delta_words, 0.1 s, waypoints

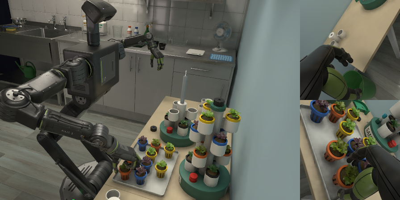R -64 678 730, 1 100 0, 93 0 37, 63, tips 15 8 124, 24 85 126, 7 86 125, -10 40 66, -21 39 59. L 71 521 1625, 0 100 0, -66 0 75, 62, tips 15 -9 125, 24 -85 125, 6 -85 125, -10 -40 66, -21 -39 59. Base. Camera 734, 2 44 90, 100 -6 0

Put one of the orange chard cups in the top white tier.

R down 2 tipaway 0 close 1t500500500i500501500m500501500r500500500l500500499 L down 1 away 1 open 1t500501500i500499500m501500500r500500500l499500500 B500500500
